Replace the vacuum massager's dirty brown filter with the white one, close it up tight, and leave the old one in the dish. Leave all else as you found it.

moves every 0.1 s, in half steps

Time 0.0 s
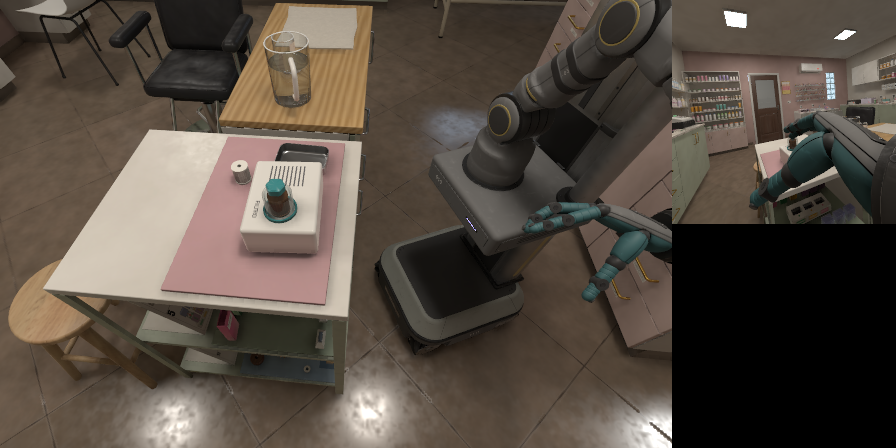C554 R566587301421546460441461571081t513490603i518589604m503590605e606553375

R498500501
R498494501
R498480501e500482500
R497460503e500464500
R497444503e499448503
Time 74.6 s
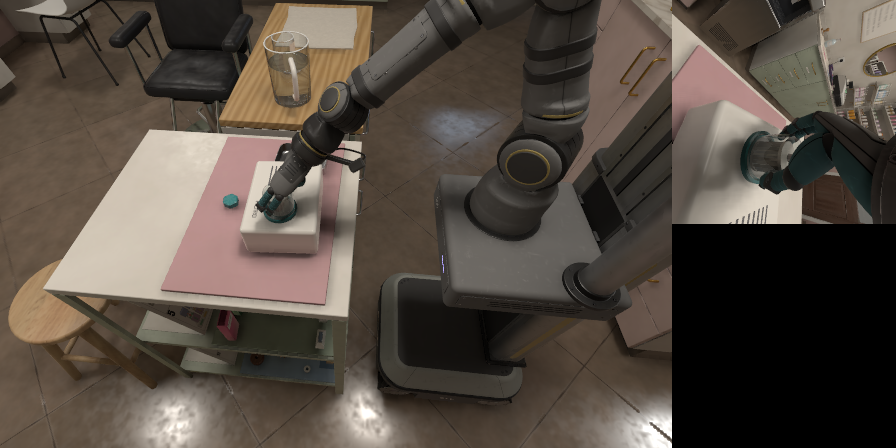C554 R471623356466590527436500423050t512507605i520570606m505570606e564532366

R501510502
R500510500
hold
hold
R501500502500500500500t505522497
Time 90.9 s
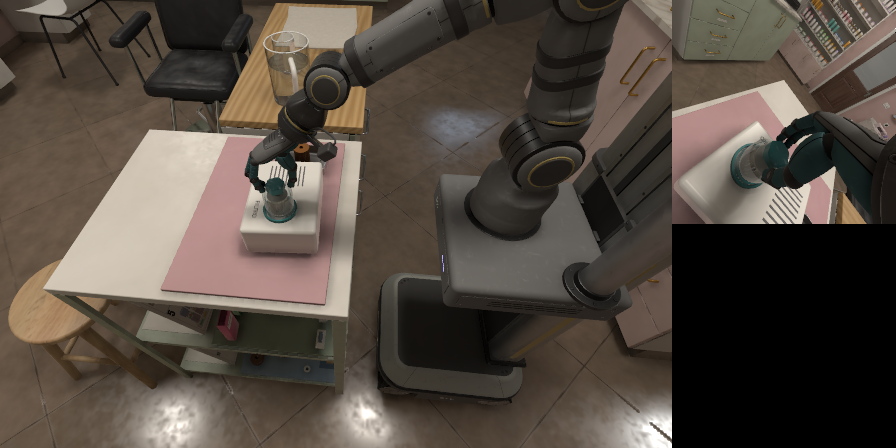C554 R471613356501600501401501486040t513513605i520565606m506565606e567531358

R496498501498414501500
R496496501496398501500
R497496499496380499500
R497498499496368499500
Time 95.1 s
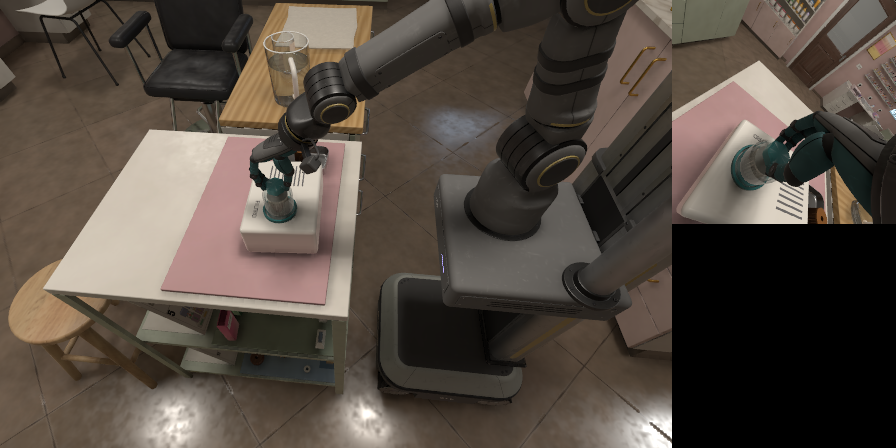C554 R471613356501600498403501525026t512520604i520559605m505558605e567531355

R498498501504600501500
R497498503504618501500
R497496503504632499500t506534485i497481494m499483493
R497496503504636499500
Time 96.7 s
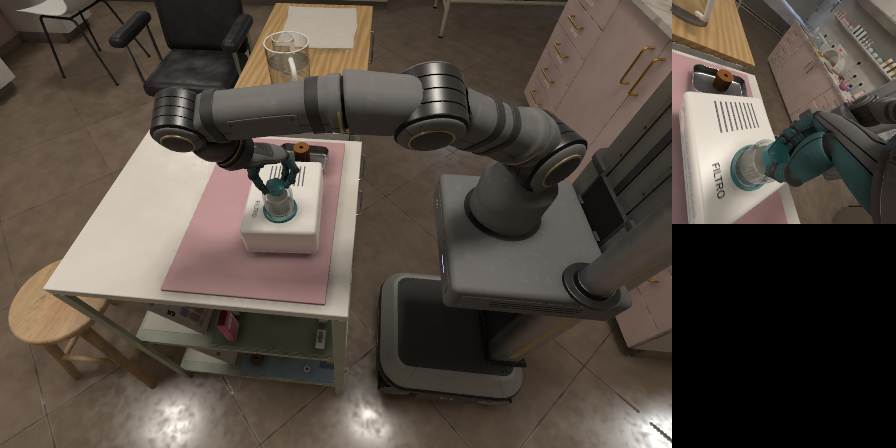C554 R471613356500600500586500552026t512520604i519559605m505558605e528563341

Rt505532487i498483495m500486494
Rt504525492i498487497m500489496
R499498503500494500500t501509498i499495499m500496499
R499498503500488500500t500499500i500501500m500501500
R499498503500474500500t500499500i500501500m500501500
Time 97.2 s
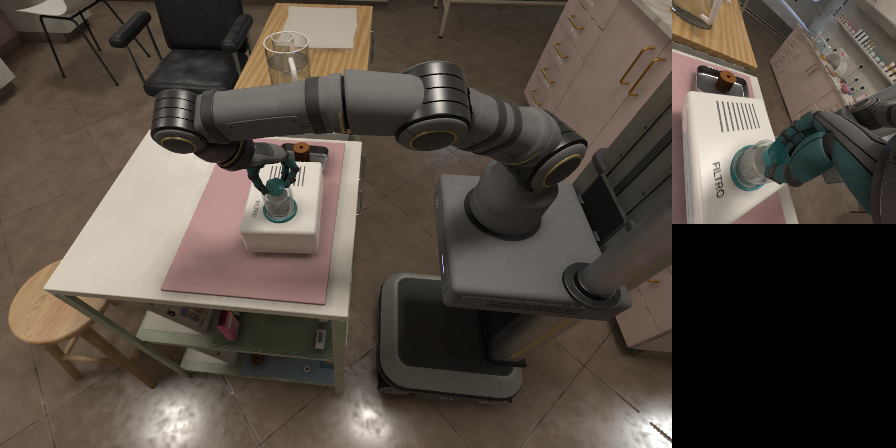C554 R471613356500600500583500555030t512518605i520561606m505560606e528563341

R501498502500460500500t500499500i500502500m500502500
R501498502500436500500t500498500i500502500m500502500
R500498500500412500500t500494500i500505500m500505500
R500498500500390500500t500494500m500505500
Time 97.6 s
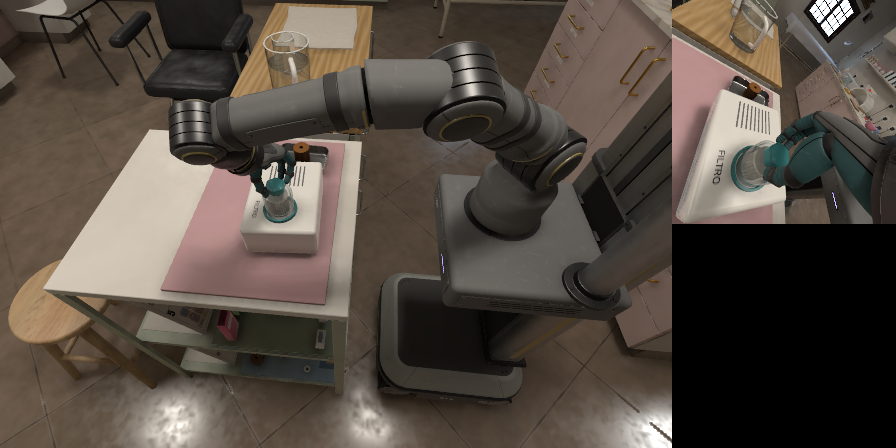C554 R470613356500600500554500584038t512514605i520564606m505564606e534556337

R501498502500374500500t501497500i500502500m500503500
R501498502500366500500t501500500
R502498499500362500500
R502500499500362500500
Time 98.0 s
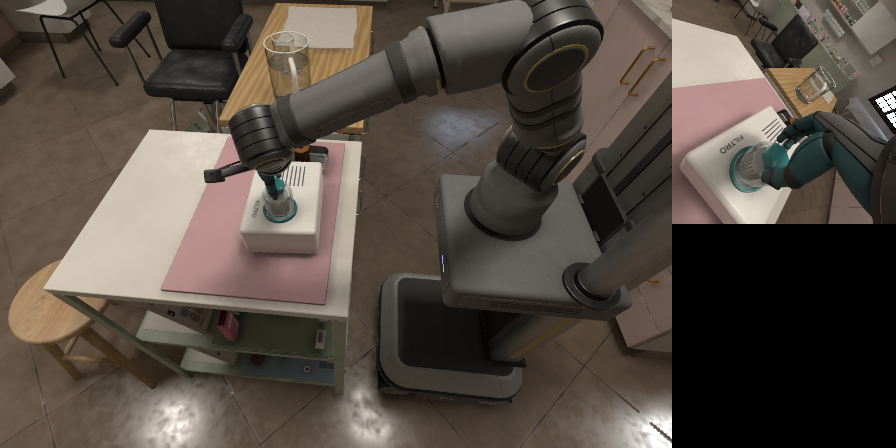C554 R470613357501600500477500597040t513513605i520565606m505566606e550541338

R502500499501362502500
R502500499498366501500
R501500497498370501500
R501498502498386501500
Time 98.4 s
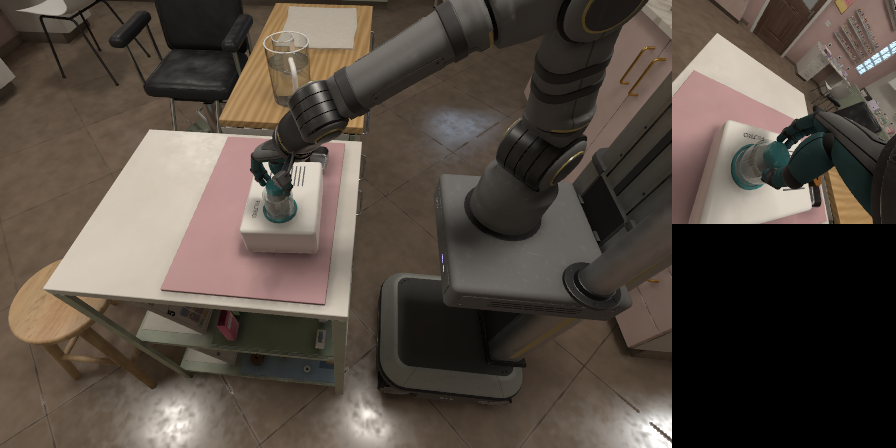C554 R471613356501600500414501551040t513513605i520565606m505566606e564532349

R499498503499402503500
R499498503499416503500
R497498503501420502500e501500538
R497498503500422500500
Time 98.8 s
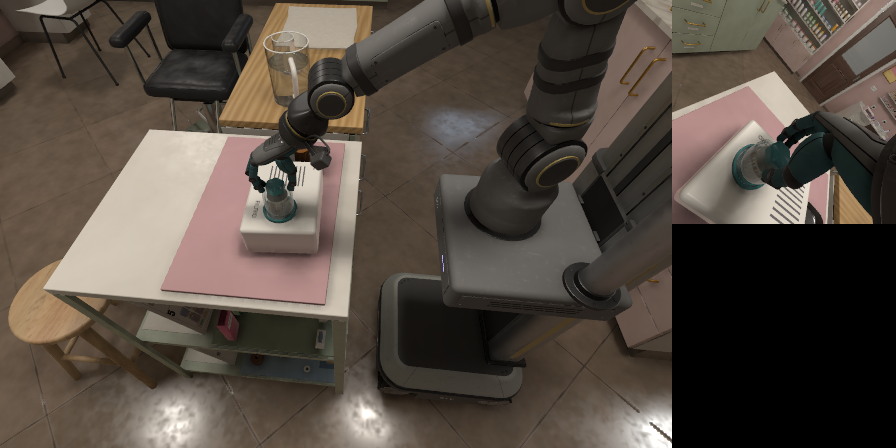C554 R471613356501600501400501501040t513513605i520565606m505566606e567531356

R498496505498420501500
R496496501496414501500e475508543
R496496499496400501500
R496498499496382499500
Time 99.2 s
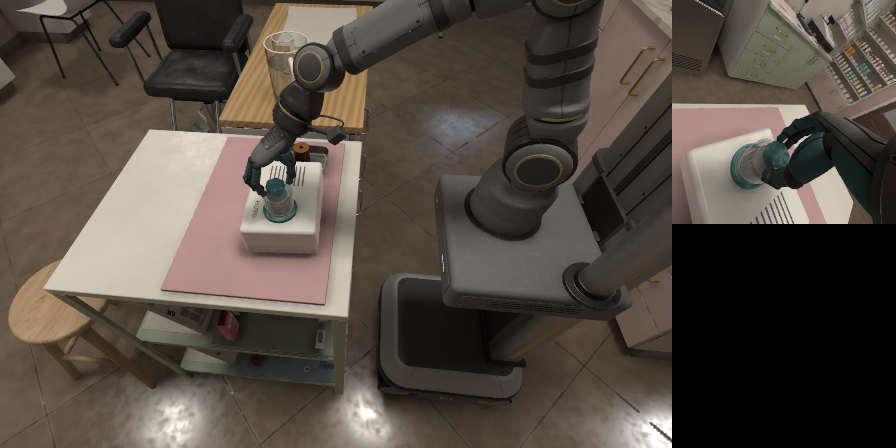C554 R471613356500600502414501449040t513513605i520565606m505566606e563532363

R497498499496368499500e425542569
R498498501496362499500
R499498503496362499500
R499498504497362499500
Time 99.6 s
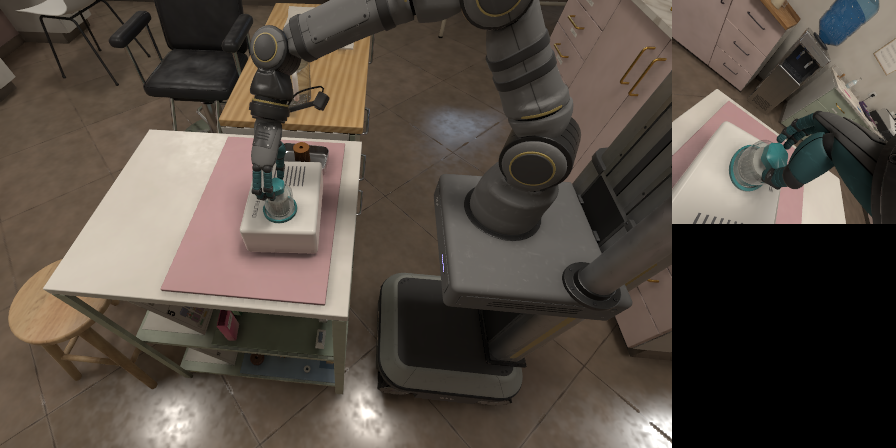C554 R470612356499600501479500402040t513513605i520565606m505566606e549541374

R501500502499364498500
R501500502499366498500
R501502502499374498500
R501502502499388498500
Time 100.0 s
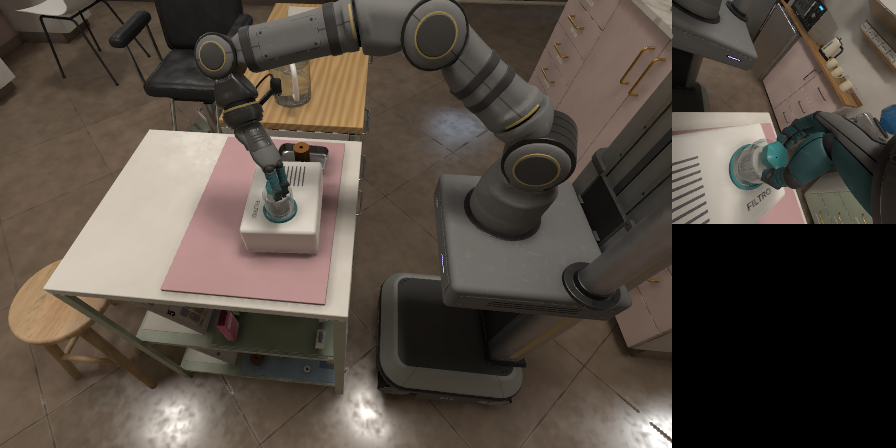C554 R470613356499600499555500417040t513513605i520565606m505566606e533556376

R501502502501412497500
R501500502501436497500
R503498501501462497500
hold
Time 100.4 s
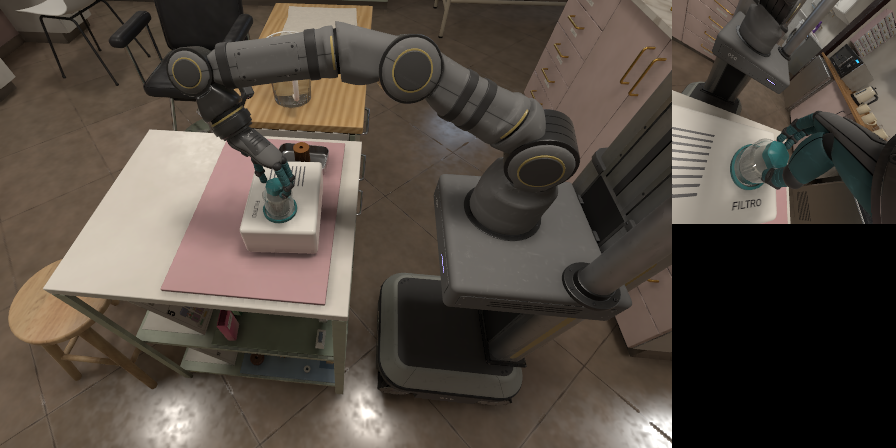C554 R470613356500600499582500443040t513513605i520565606m505566606e525566370

hold
R501500502
hold
Rt500503500i500496500m501496500
R501500502500502500500t500509500i500494500m501491500
R501500502500506500500t500510500i500494500m500494500
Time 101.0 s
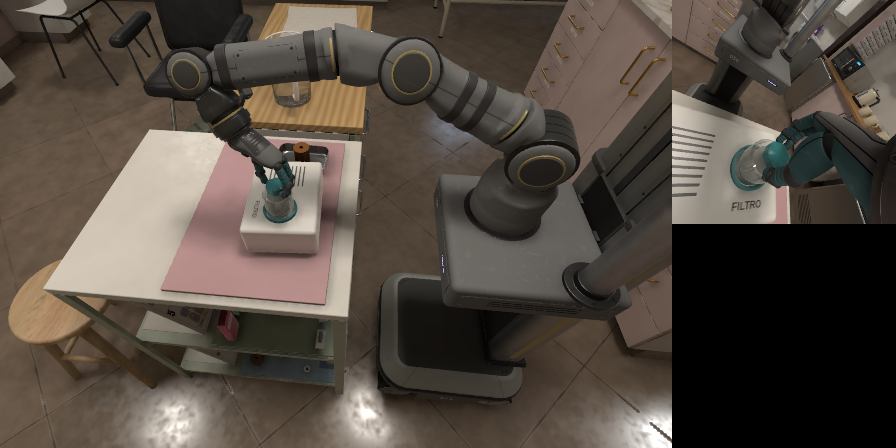C554 R471613356500600500582500443033t513516605i520562606m506562606e525566370

R501500502500512500500t500505500i500494500m500494500
R501500502500518500500t500506499i500495499m500495498
R501500502500528500500t502521493i499489497m500488495
R499500503500542500500t504535485i498482494m499481491
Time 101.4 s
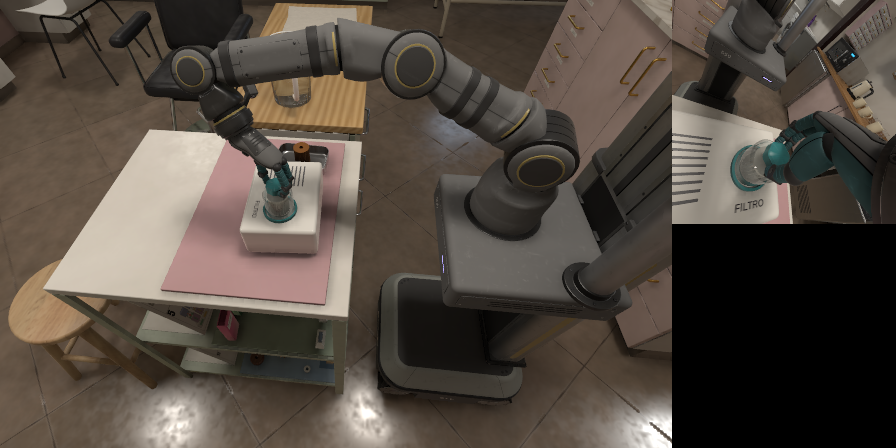C554 R471613356500600500576500435028t512519605i520559606m506559606e526564371

R499498503501564502500t505536484
R498498501501584502500t504528489i498486495m499484493
R500498500500608500500t504531487i497484495m499482493
R500498500500624500500t504534485i497482494m499481492
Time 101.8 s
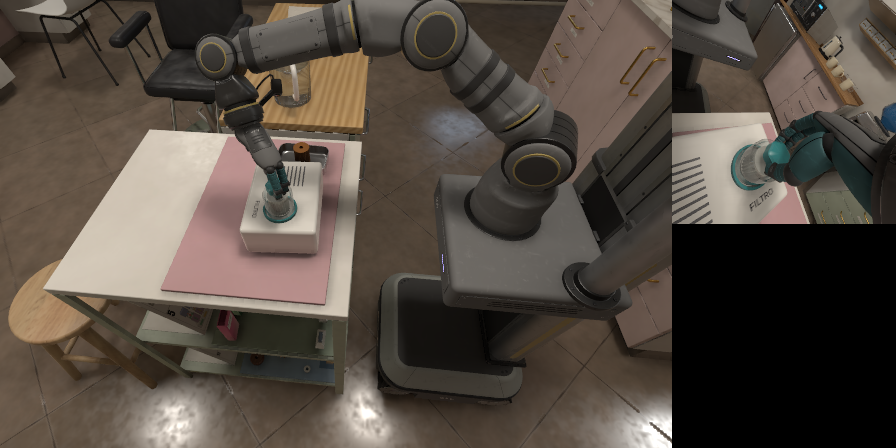C554 R471613356500600501540501408026t513520604i521558605m506559605e535555376

R499498503498634501500t504535484m498481492
R498498501498636501500t504534485
R498498501500638500500i497483494m499482492
R498498501500638500500t503533486m500483493
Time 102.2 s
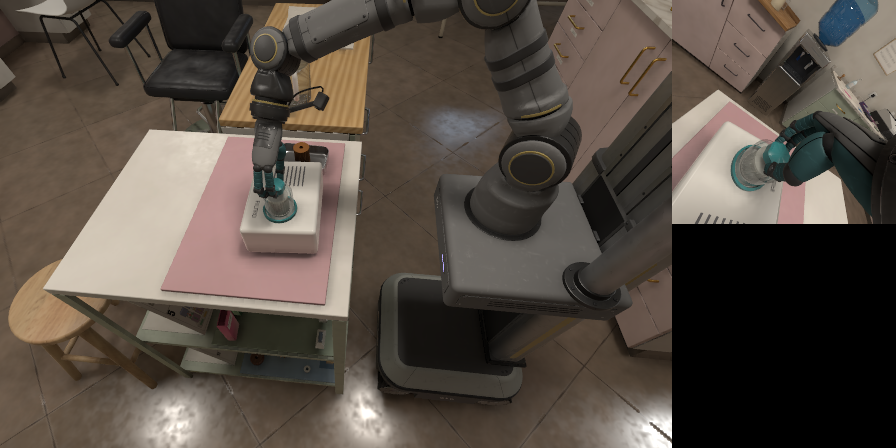C554 R471613356501600500460500408026t514520604i520558605m504558605e551540374

R499498503501636502500
R499500504501630502500
R499498504501614502500
R499498504500596500500
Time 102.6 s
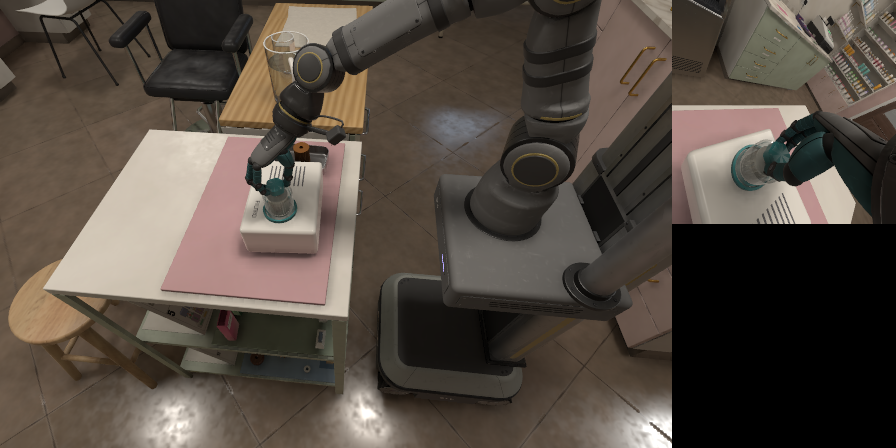C554 R471613356501600500410501457026t514520604i519558605m504558605e564532363

R499498503500584500500t502534485m501482493e523492456
R499498503500580500500
R499498503503578501500
R499498503503580501500e497502461
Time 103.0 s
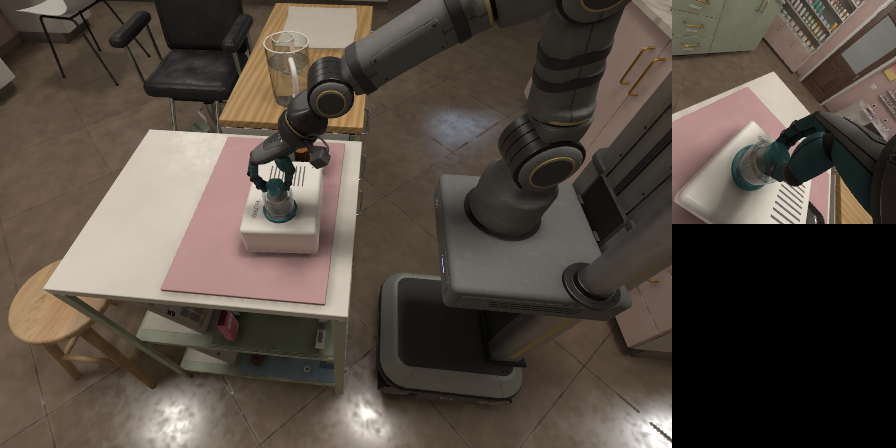C554 R471613356501600499400501508026t513520604i519559605m506559606e567531357

R499498503503584501500t503533486m498482492
R499498503502600499500t502532486i498483495
R498498505502618499500
R498498505504632499500
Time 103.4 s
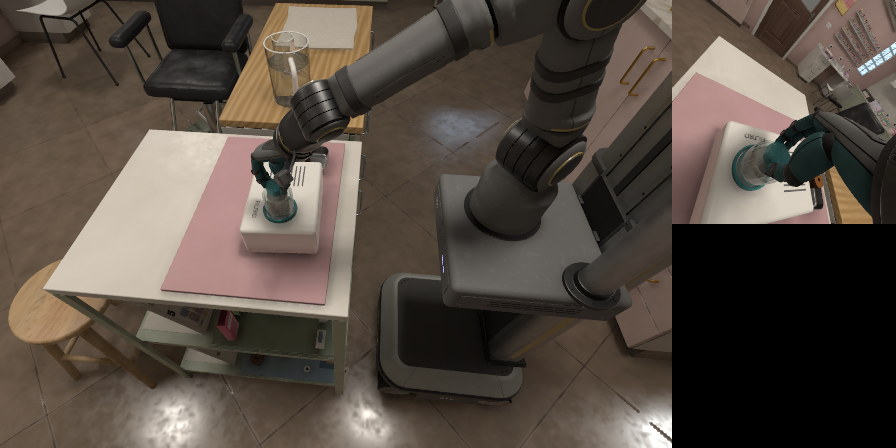C554 R471613356500600498424501565026t512520604i520558605m506559606e563533349

R499498504504638501500e423550425
R499498504503638501500t503532487i498485495m499484493
R501496504502638499500
R501498504500636500500
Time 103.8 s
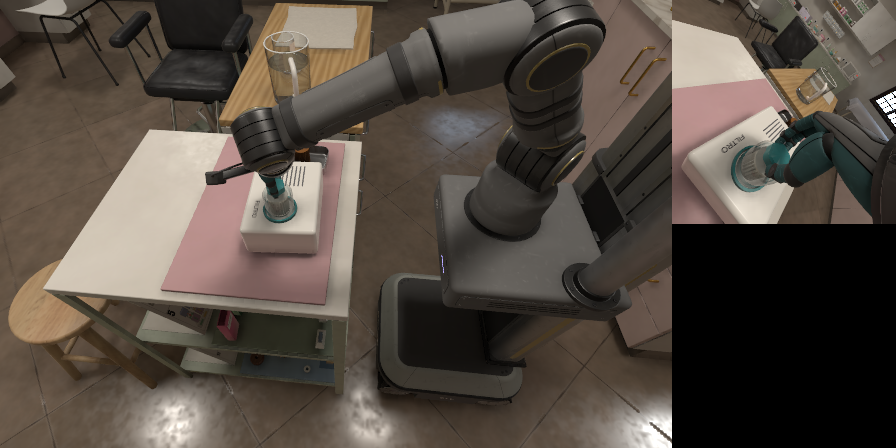C554 R470613356499600500498500600026t512519604i519557605m505558605e549542337

R501498504500634500500
R501498502500624500500
R501498502499610498500
R501498502499586498500
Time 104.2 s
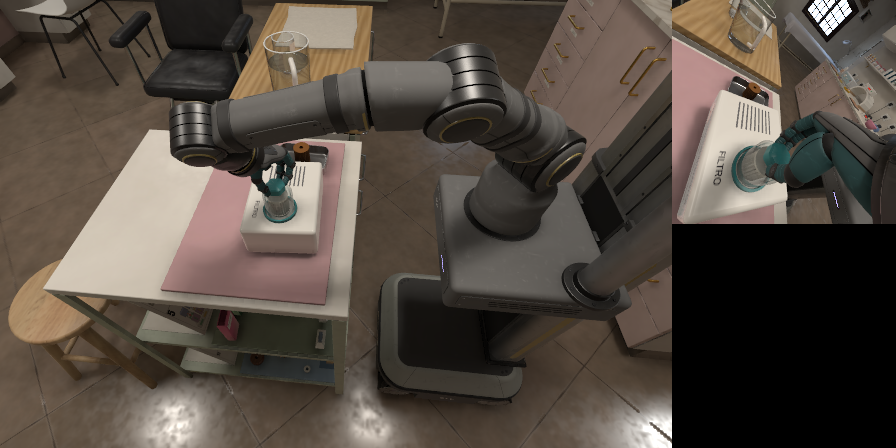C554 R470613356499600501568500573026t511520604i519558605m505559605e533557337

R503498501497564499500
R503498501498536501500t504526491i499489497m500487495
Rt504523492i499490497
R500498500500504500500
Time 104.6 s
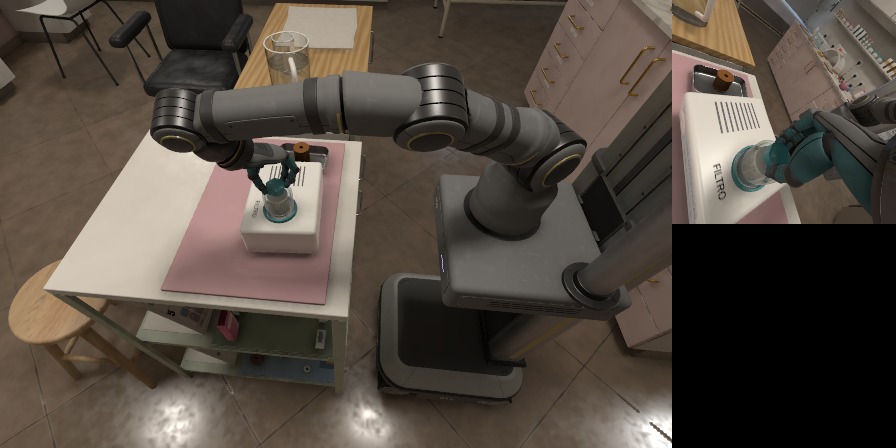C554 R471613356500600500586500551027t511519604i520558605m506559605e528563341

hold
hold
Rt504526491i499488497m499486495
Rt503521494i499491497m499489496
R501498502500494500500t501507499i499497499m500496499
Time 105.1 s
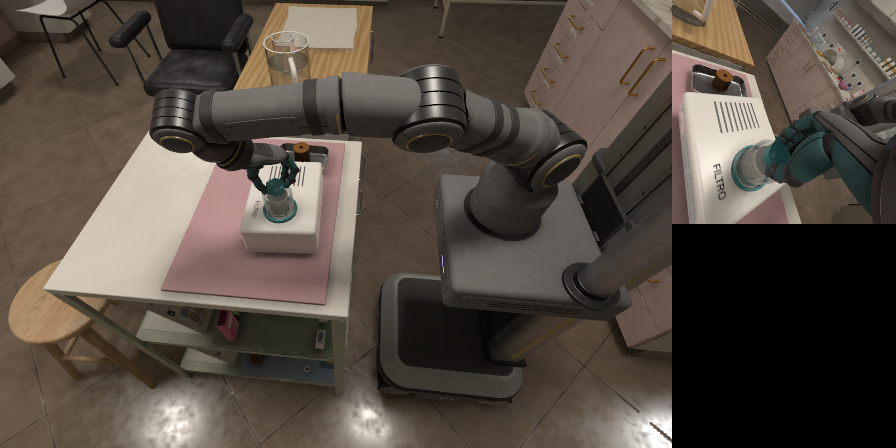C554 R470613356500600500586500551027t512519604i520558605m505559605e527564341

R501498502500486500500t500499500i499501500m501500500
R501498502500474500500t500499500i500501500m500501500
R501498502500460500500t500499500i500502500m500502500
R501498502500436500500t500498500i500502500m500502500
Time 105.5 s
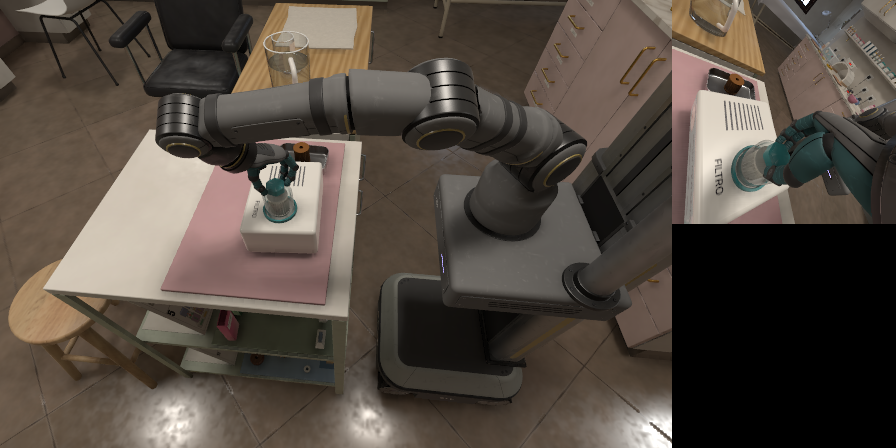C554 R470613356500600500578500562031t512517604i520560605m506561606e530561339

R501498502500412500500t499494499i500505500m500505499
R501498502500390500500t500495500m500504500
R501498502500374500500t500498500
R500498500500366500500
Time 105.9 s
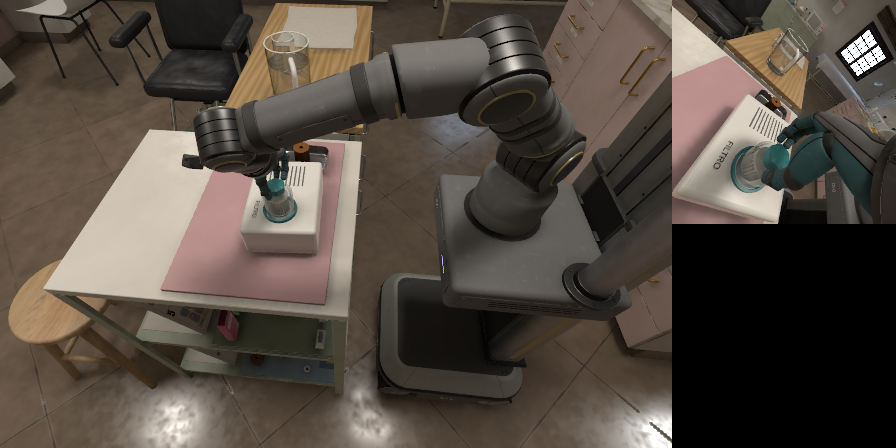C554 R470613357500600500530500596041t512512604i520565605m506565606e542549335

R502498499500362500500
R502498499500362500500
R502500499500362500500
R500500500500364500500
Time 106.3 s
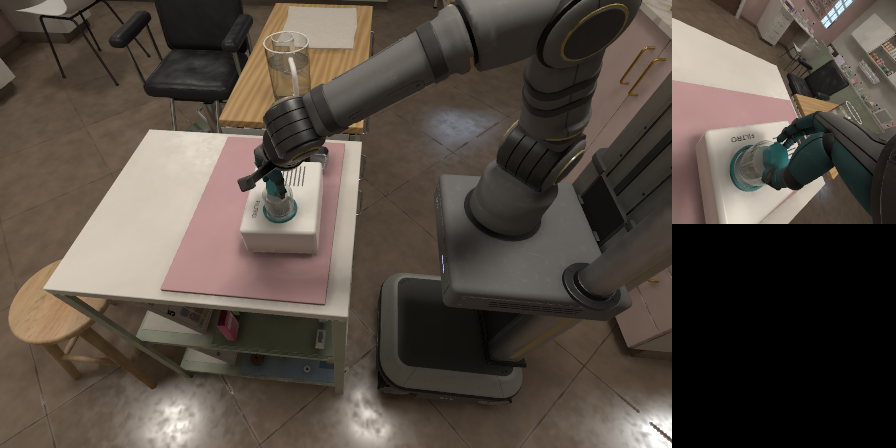C554 R471613356501600500441501580040t512513604i520565605m506566606e558536343

R501500502498368501500
R501500502498384501500
R501498504499404503500
R499498503499416503500
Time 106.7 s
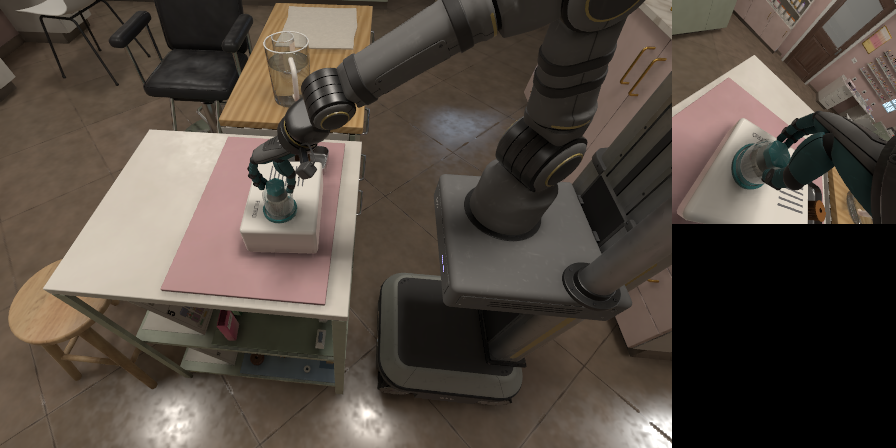C554 R471613356501600500403501525040t512513604i520565605m506566606e566531353

R499498503499422503500e503498537
R498498505498422501500
R498496505498424501500e485504541
R496496501498420501500
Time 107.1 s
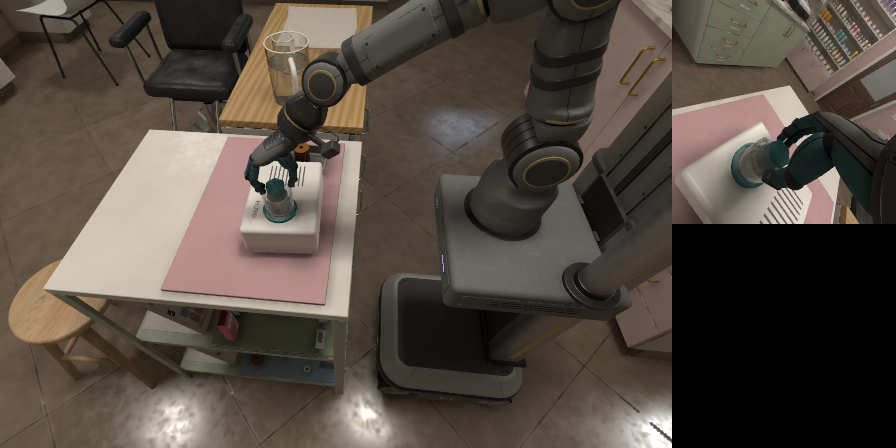C554 R471613356501600501402501478040t512513604i520565605m506566606e566531359

R496498501498404501500
R496498499496384501500
R496498499496370499500e427540568
R498498501496364499500
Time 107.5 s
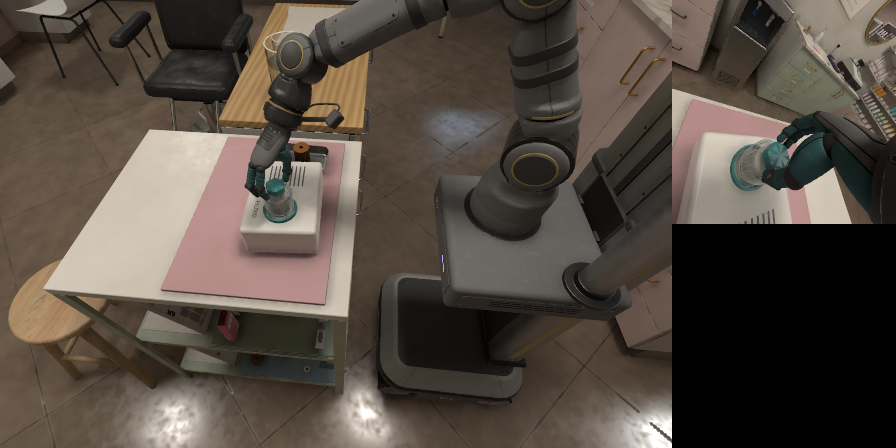C554 R471613356500600501439501421040t512513604i520565605m506566606e558535368

R499498504497362499500
R501500504497362499500
R501500502499362498500
R501502502499364498500
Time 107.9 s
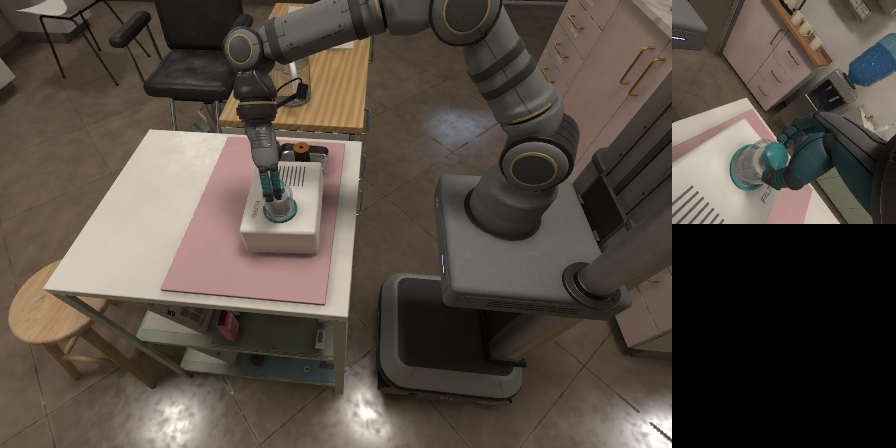C554 R471613356499600500518500402040t512513604i520565605m506566606e542547376

R499500503499372498500
R499502504501386497500
R501500502501408497500
R503502501501432497500
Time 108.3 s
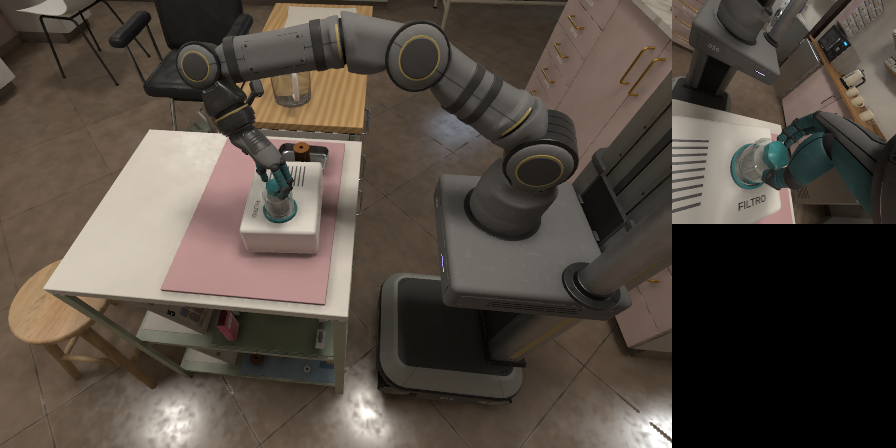C554 R470613356499600499571500429040t512513604i520565605m506566606e528562372

R503500501502460499500
R503500501502482499500
hold
R501500502
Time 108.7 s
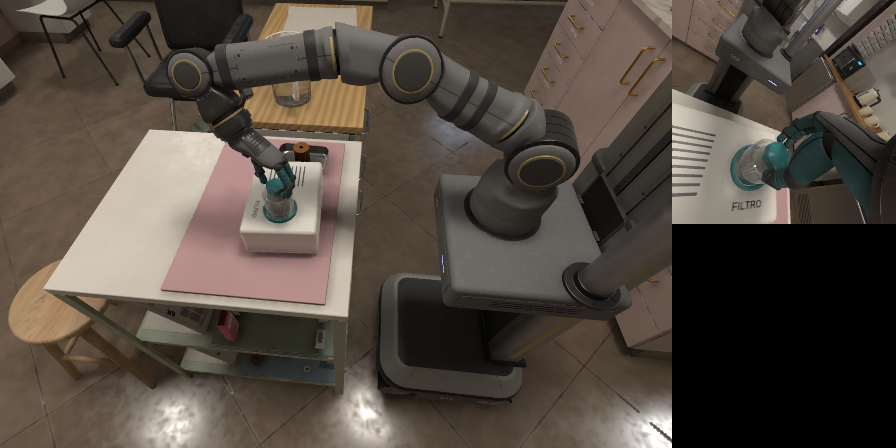C554 R471613356500600500582500443040t512513604i520565605m506566606e525566370

hold
Rt500503500i500498500m500497499
R501498502t500508500i500492500m500491499
Rt501504500i500496500m500496500
Rt501514497i499494499m499494498
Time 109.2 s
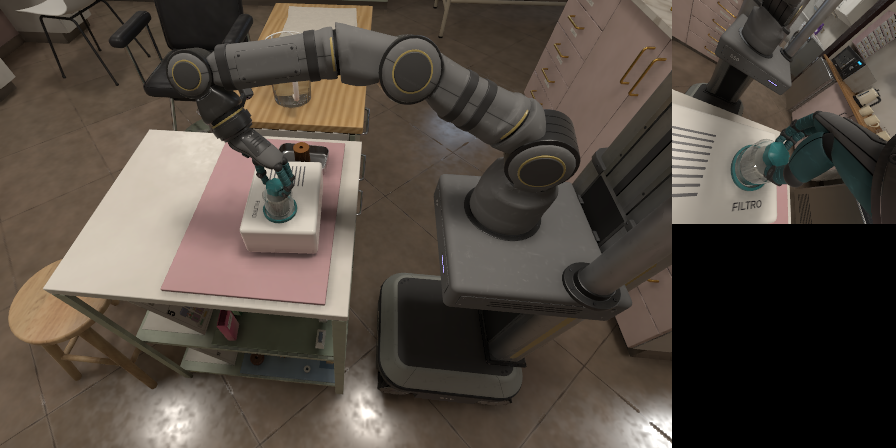C554 R471613356500600500582500443031t513518604i520561605m506561605e525566370

Rt503526492i499489497m499488496
Rt504536484i498483494m499482492
Rt504534485i498483495
R501498502500514500500t504535484i498481494m500481492
R501498502500532500500t504535484
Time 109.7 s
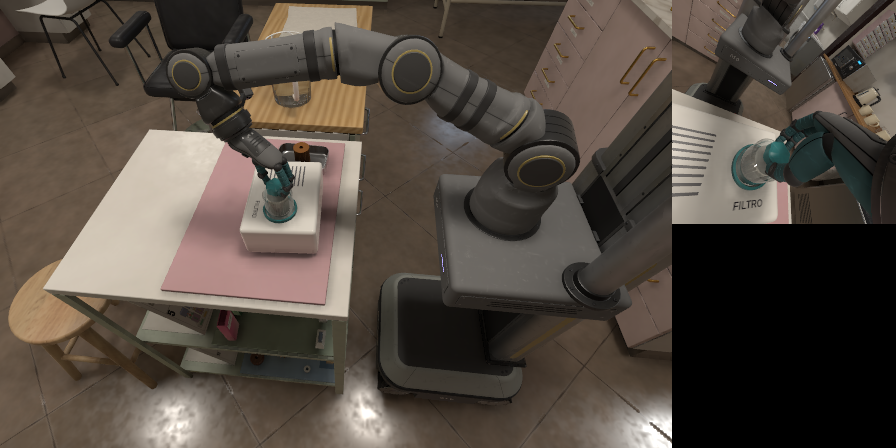C554 R470613356500600500582500443026t513521604i520559605m505560604e525566370

R501498502500556500500
R501498502500576500500
R501498502500600500500
R501498502498618501500
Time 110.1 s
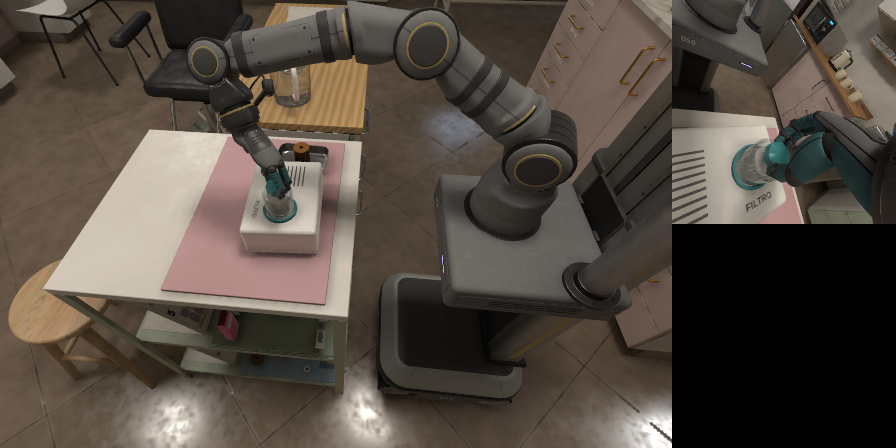C554 R471613356500600501551501414026t511521604i522558605m507560605e532557375

R500498500498628501500
R500498500498632501500
R500498500500634500500t507536483
R498498501500634500500
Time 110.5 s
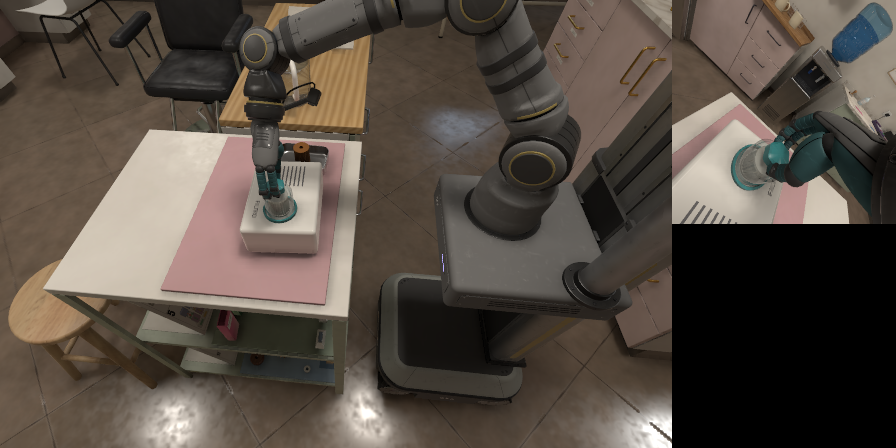C554 R471613356500600500485500401026t511521604i522558605m507560604e548542376

R499498503500634500500
R499498503501630502500
R499498503501620502500
R499500503501606502500
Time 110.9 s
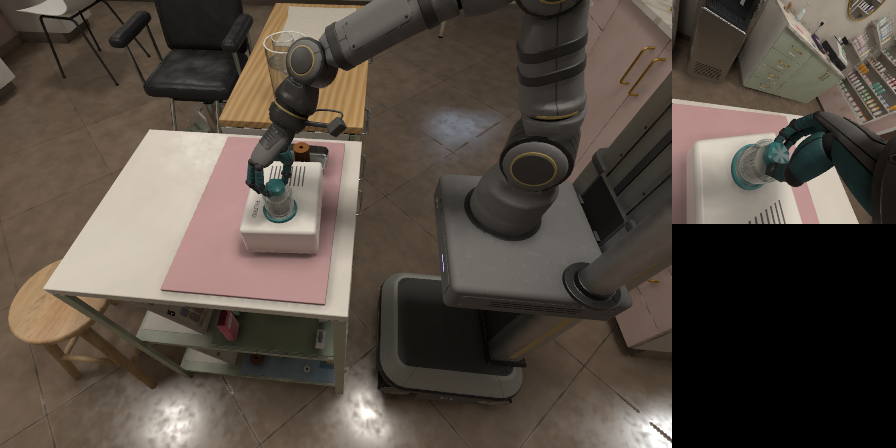C554 R471613356501600501414501450026t512521604i522558605m507560604e562533365

R499500503500594500500e533486450
R499498503500586500500
R498498501498582501500
R499498503499580503500e506500462
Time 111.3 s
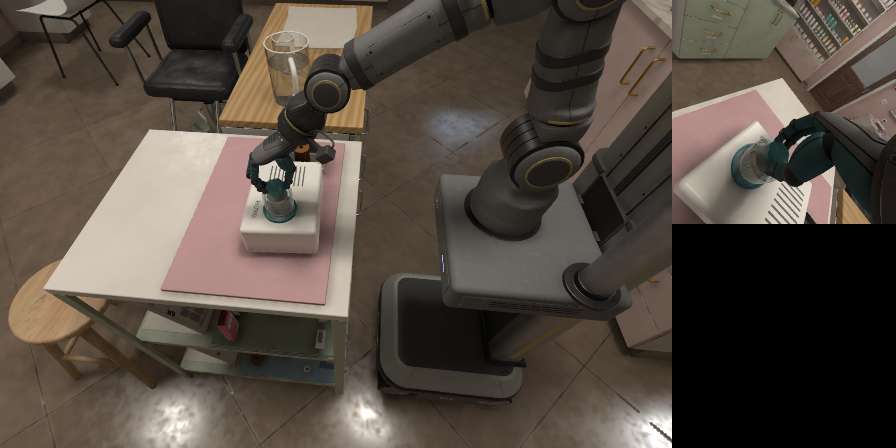C554 R471613356501600500400501502026t513521604i522558605m507560605e567531358

R498500501501588502500
R499498503501600502500
R497498503503614501500
R497498503503624501500t507536483
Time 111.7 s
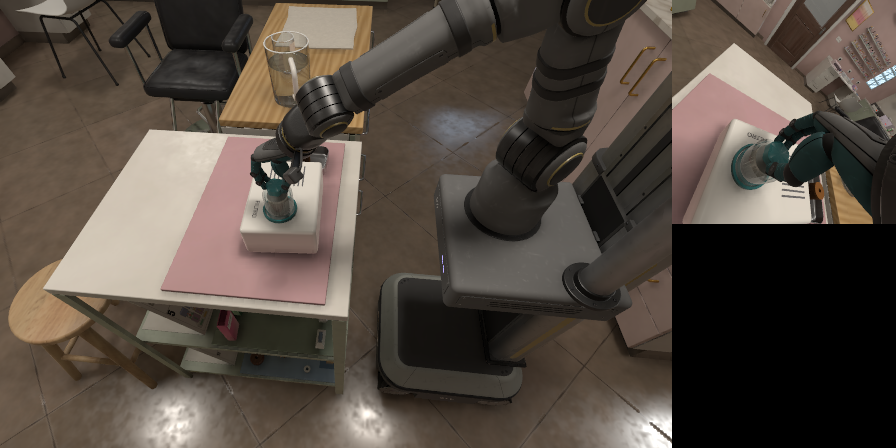C554 R471613356501600499417501555026t513521604i522558605m507559604e564532350

R498498505503630501500e435538430
R498498505501632502500
R497498503501632502500
R497498503500634500500m498483493
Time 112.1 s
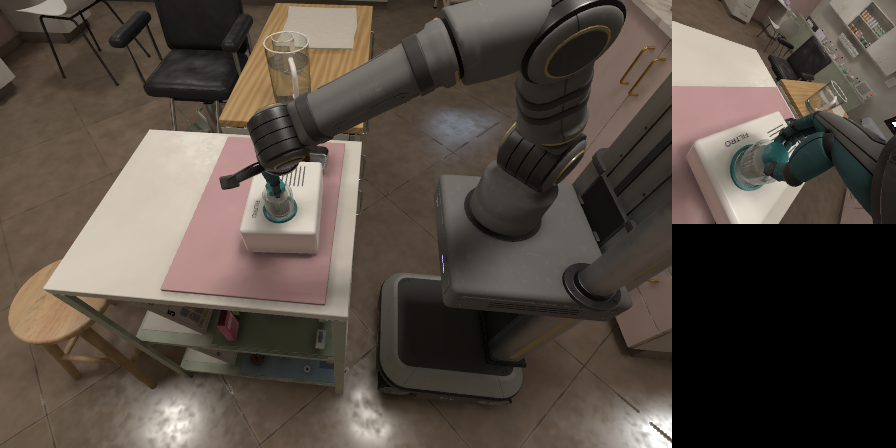C554 R471613356500600500480500598026t514520604i521558605m507559604e552540339

R497498503500630500500
R499498504499616498500t506536484i496484495m498484494
R499498504499598498500
R501498504499576498500
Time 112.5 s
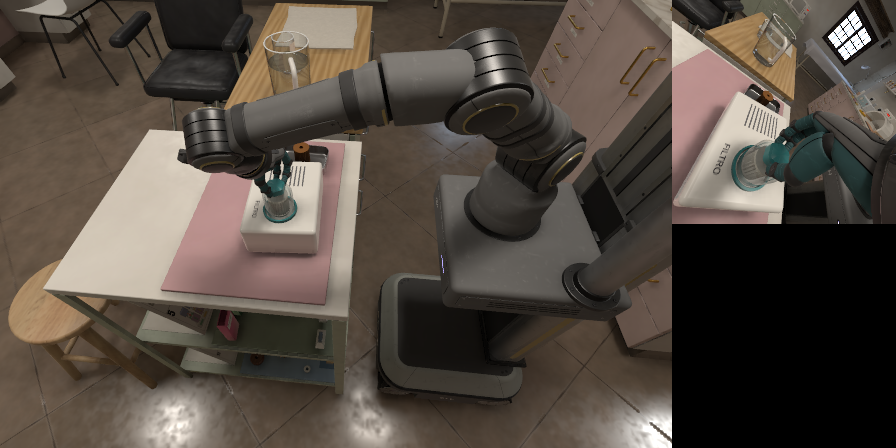C554 R470613356500600501549500587026t511521604i520558605m504559605e537553335

R501498504497554499500t508534485
R503500503498532501500t509533485i498484495
Rt509533486
Rt510532486
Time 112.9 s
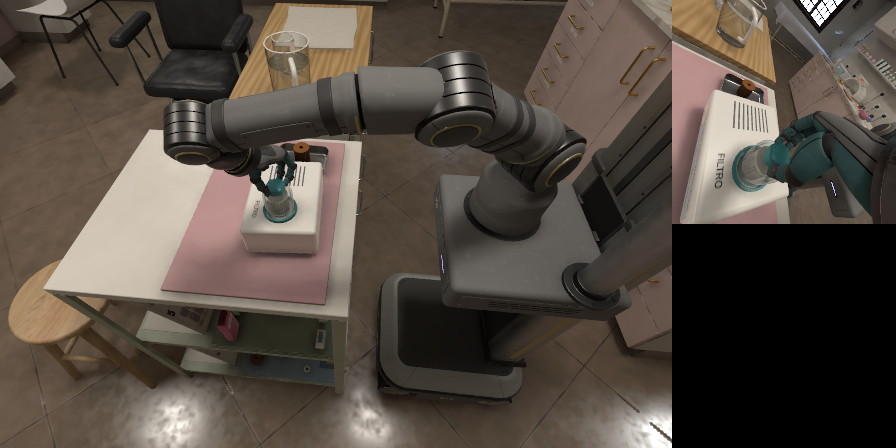C554 R470613356499600501569500573025t509521604i521558605m504559605e533558337

R503498503497502499500i497485495m500484493
hold
Rt507520494i498491498m500490497
R503498503497500499500t501504500i500498500m500498500
Rt500499500i500501500m500501500
Rt500499500i500502500m500502500
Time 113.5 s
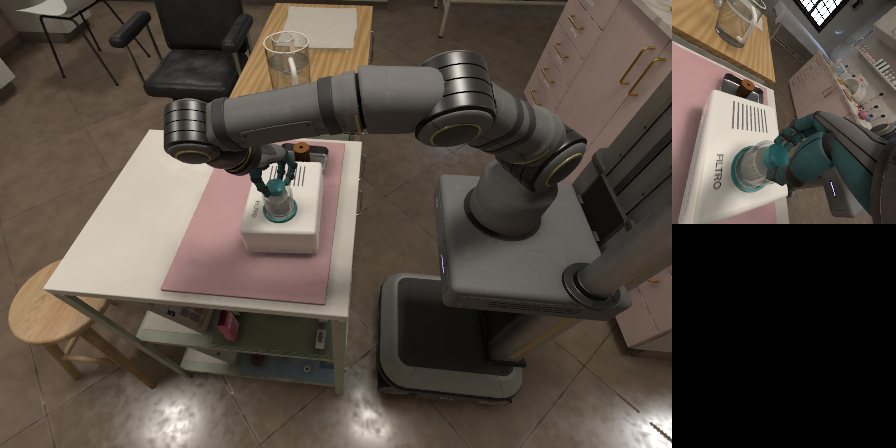C554 R471613356500600501569500573029t509518604i521559605m504560605e533558337

R501490502497498499500i500502500m500502500
R501476502500488500500t501499500i500503500m500503500
R501456502501474502500t502493500i500507500m500507500
R504438501502458506500t503487499i499512500m500512500
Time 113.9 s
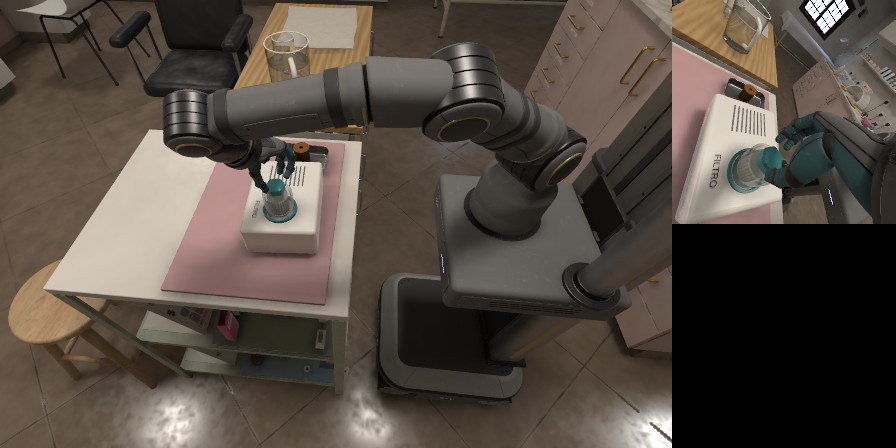C554 R471608357499600501561500579039t510513604i521565605m504566606e534556337

R509428501504446511500t503485500i499516500m501515500
R513432500507438519500t502484500i499517500m501517500
R517440500511438526500m501511500
R520448502513438530500i500505500m500504500
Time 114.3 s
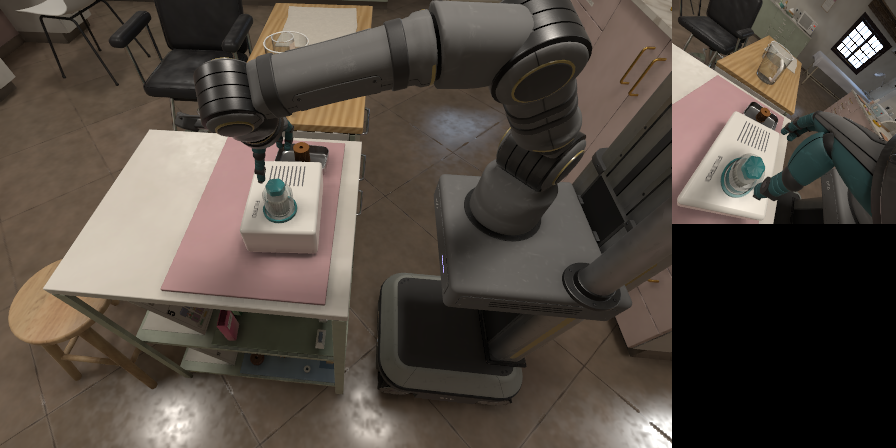C554 R472597356487599503529501596075t512496604i520583605m505583606e548543337

R520454502511440532500
R518456504511442530500
R515462501510448528500
R513470502508458523500
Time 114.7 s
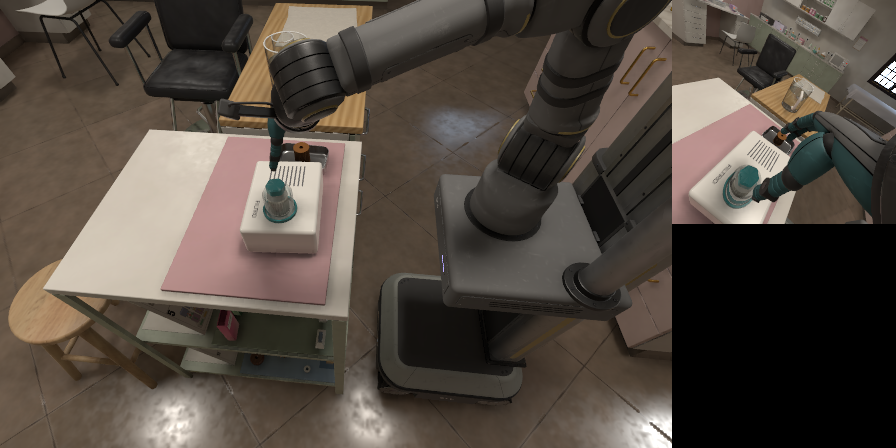C554 R475589357468595502495496600076t512495604i520584606m505583606e567532346

R509480501505470515500
R504488501503482509500
R503494501501490504500
R501496502
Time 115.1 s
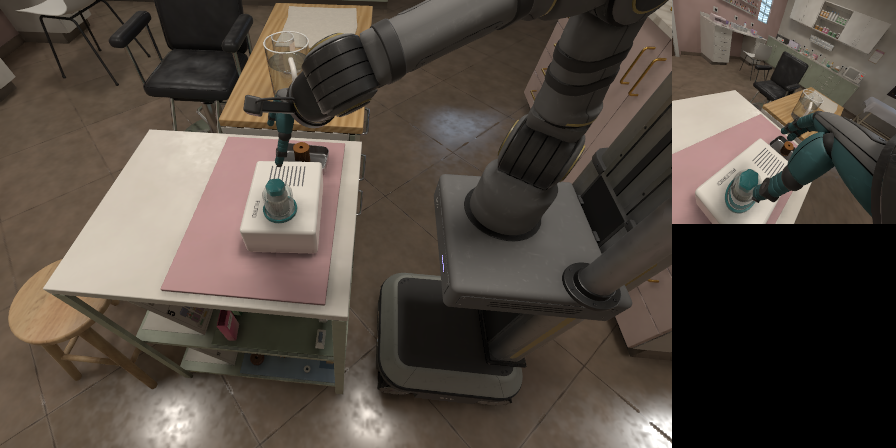C554 R476587356463593500484494599076t512495604i520584606m505583606e573530353

hold
hold
hold
hold
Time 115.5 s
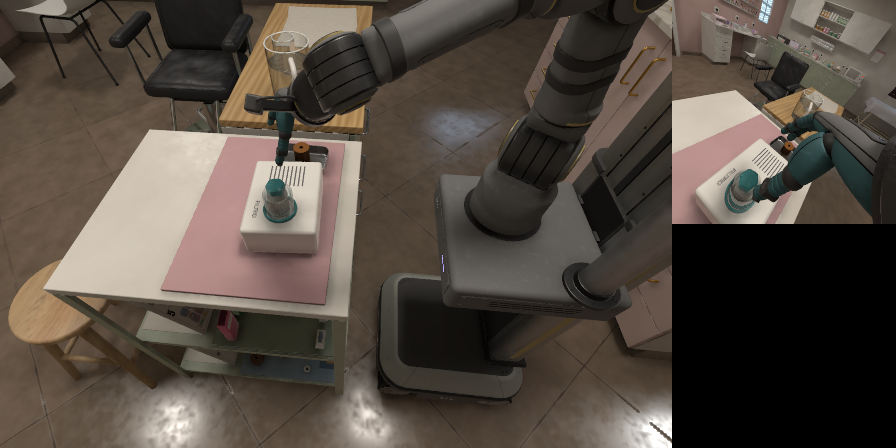C554 R476587356463593500484494599076t512495604i520584606m505583606e574530353

hold
hold
hold
hold
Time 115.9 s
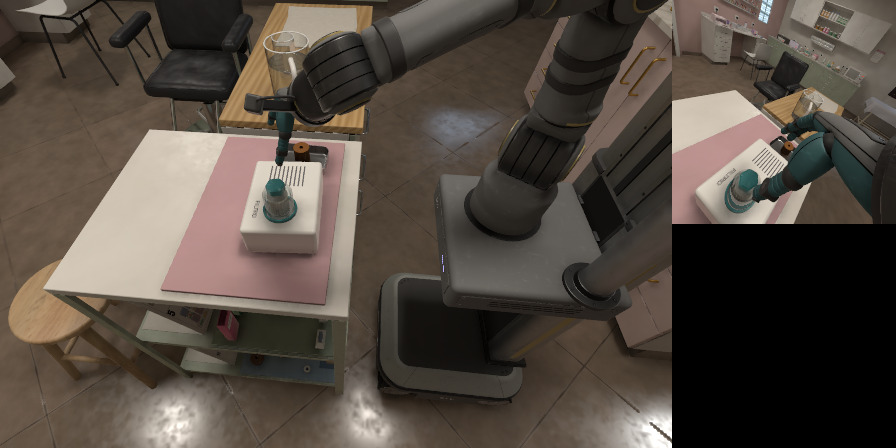C554 R476587356463593500484494599076t512495604i520584606m505583606e574530353

done
